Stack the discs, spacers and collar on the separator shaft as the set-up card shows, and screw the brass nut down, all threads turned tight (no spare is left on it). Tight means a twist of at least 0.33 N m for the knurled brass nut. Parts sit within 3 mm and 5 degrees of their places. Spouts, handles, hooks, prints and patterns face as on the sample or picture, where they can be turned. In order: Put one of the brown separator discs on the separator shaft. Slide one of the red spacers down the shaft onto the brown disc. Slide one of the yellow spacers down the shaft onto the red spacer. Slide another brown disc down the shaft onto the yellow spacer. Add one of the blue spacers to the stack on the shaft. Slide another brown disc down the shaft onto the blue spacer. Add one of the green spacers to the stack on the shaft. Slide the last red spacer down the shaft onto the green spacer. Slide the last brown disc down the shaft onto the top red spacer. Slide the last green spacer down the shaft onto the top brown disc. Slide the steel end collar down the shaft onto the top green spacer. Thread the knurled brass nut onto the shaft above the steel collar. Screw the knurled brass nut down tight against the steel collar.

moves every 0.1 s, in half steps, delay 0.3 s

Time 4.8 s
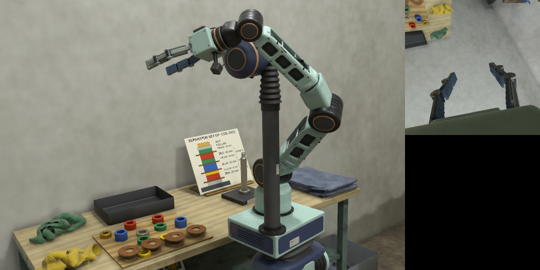C512 R468512562412535532458473413094e583552564

R539438540466490511500
R537458545464492509500
R532472548465494507500
R524486542472496503500
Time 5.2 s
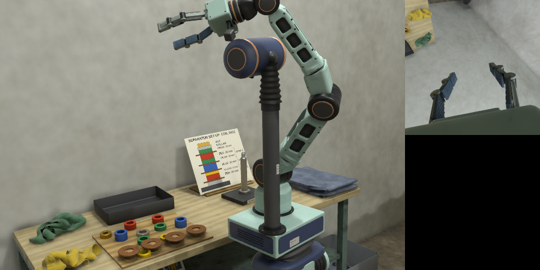C512 R476492566406528518470449419094e585546573

R514496531481498501500
R504500516490500499500
R501500504
R500500500500500500500
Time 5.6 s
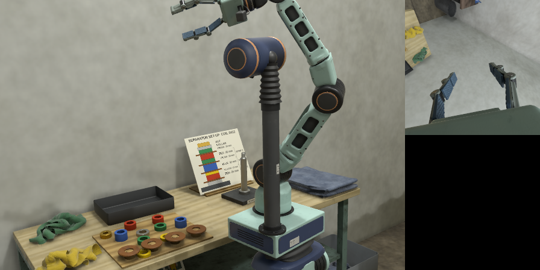C512 R483485575404527506477429433094e591543582

R500500500
R501500502
R504502516492500500500
R510506532482498499500
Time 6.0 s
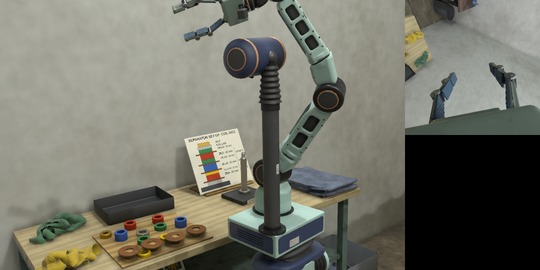C512 R484485578404527504477426437094e592543583

R513514549474494497500
R514524564466494495500e529502531
R512538570465494492500e529504529
R508548569465494490500
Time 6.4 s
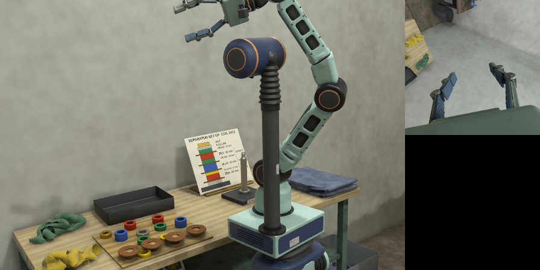C512 R485485581404528501477422441094e594543585

R504558568463494490500
R500564566464496488500
R497572563466496489500
R492576558466496487500
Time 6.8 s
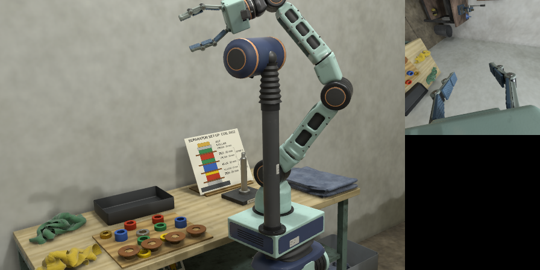C512 R487493595406531489475411462094e601544592

R488582553466496487500e511502520
R482586549465498484500
R478590544467498485500
R474592541467500483500
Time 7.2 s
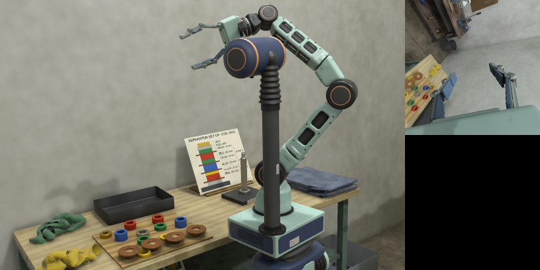C512 R487508609409534476469406486094e607545600

R472592536468502481500
R466594532469506477500e477480508
R462594531471508478500e467476506
R463594529473508476500
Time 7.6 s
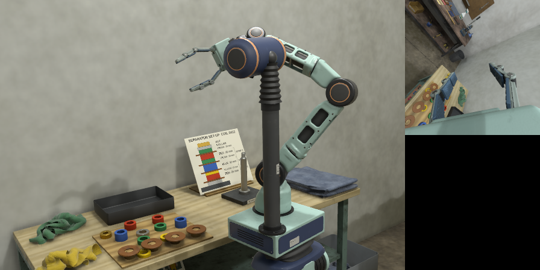C512 R482527619414536465458410510094e608545605

R463592527474510474500
R462590527476512473500
R460588524478512473500
R460586524478514473500
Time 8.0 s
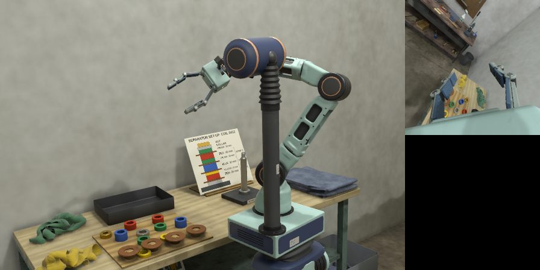C512 R474548626419542459445423531094e602540607

R463584523479514471500
R461582520481514470500
R458578517483514471500
R458578517485516471500
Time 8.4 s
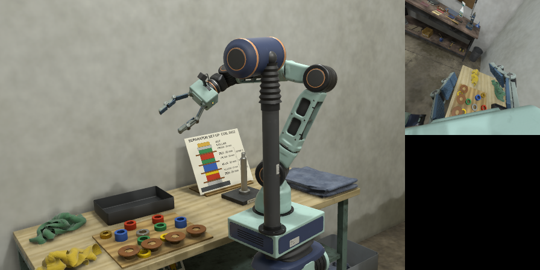C512 R465567632424550458435442549094e590533611

R456578515486516469500
R455576513486516469500
R454578510488516470500
R454580508488518470500
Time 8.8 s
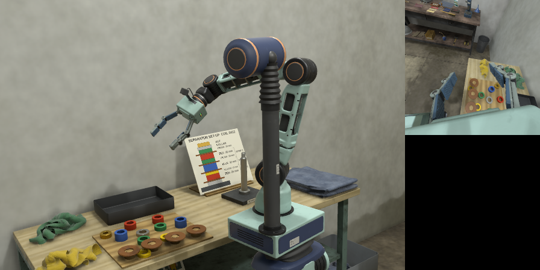C512 R456585636433561458430466563094e574527617

R454580502490520470500
R454582500491522471500
R457582497493522471500
R460580493495524474500
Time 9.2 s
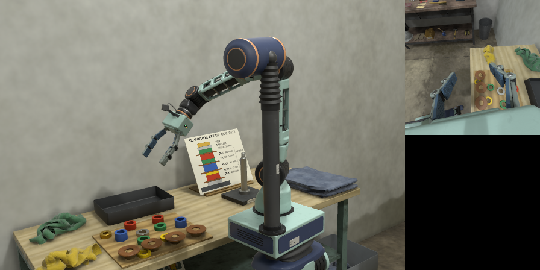C512 R446602638444571458433490573094e556524623

R463580492497526474500
R468582489499526475500
R472580488502528478500
R477578485505530481500
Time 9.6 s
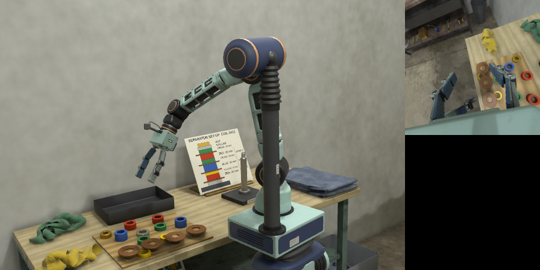C512 R436620637454580462446508584094e539526628

R479576484507532483500
R479574484508534486500
R481574485509536488500
R481574485510536492500
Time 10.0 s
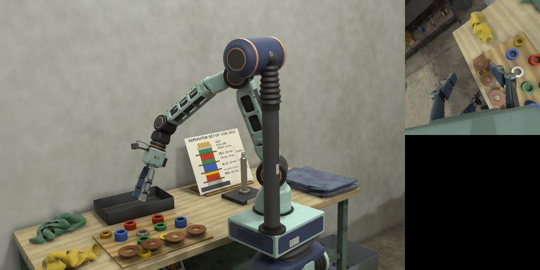C512 R429638634462588472467516593094e525529629

R481572486511536497500
R481574486510536501500
R482576489511536505500
R483574495513534506500
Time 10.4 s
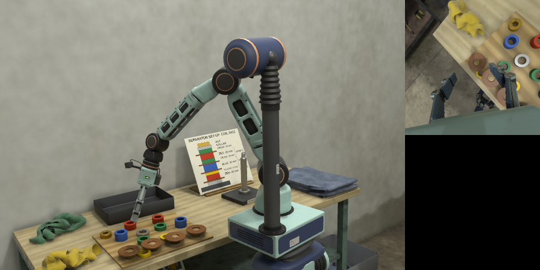C512 R425655631466593487494512599094e514533625

R487556501513526506500
R491540502509518507500
R497520503505510504500
hold
